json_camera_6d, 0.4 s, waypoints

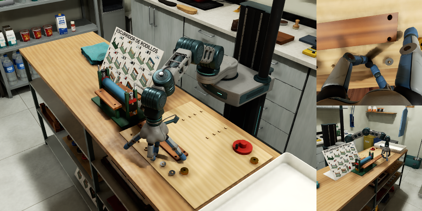R -15 191 1221, 0 82 57, -27 55 -79, 17, tips 0 -18 157, 117 0 144, 0 18 157, -117 0 144. Base. Camera 875, 0 -83 -56
{"arm": {"position": [-0.015, 0.191, 1.221], "rotation": [0.963, 0.151, -0.221, -0.268, 0.547, -0.793], "gripper": 0.017, "thumb": [0.000, -0.018, 0.157], "index": [0.117, 0.000, 0.144], "middle": [0.000, 0.018, 0.157], "ring": [-0.117, 0.000, 0.144]}, "base": [0.000, 0.000, 0.000]}

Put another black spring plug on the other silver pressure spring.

{"arm": {"position": [-0.016, 0.179, 1.215], "rotation": [0.964, 0.149, -0.222, -0.267, 0.539, -0.799], "gripper": 0.003, "thumb": [0.000, -0.010, 0.153], "index": [0.106, 0.000, 0.152], "middle": [0.000, 0.003, 0.149], "ring": [-0.106, 0.000, 0.152]}, "base": [0.000, 0.000, -0.001]}
